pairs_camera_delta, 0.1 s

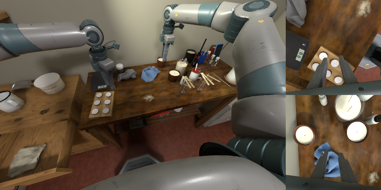R 154 -278 714, 0 64 77, 15 76 -63, 31. L -186 -57 541, -1 64 77, 74 52 -42, 34. Base. Head -14 50. Camera 672, 0 -63 -77

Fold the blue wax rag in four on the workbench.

R: position x=+0 y=-6 z=+26 rotation rx=-0.1 ry=+2.2 rz=+2.7 grip=-6 | L: position x=+47 y=-26 z=+37 rotation rx=+0.4 ry=+4.5 rz=+4.7 | base forward=+0 left=+0 turn_left=+0.0 | head pan=+0.0 tilt=-0.1
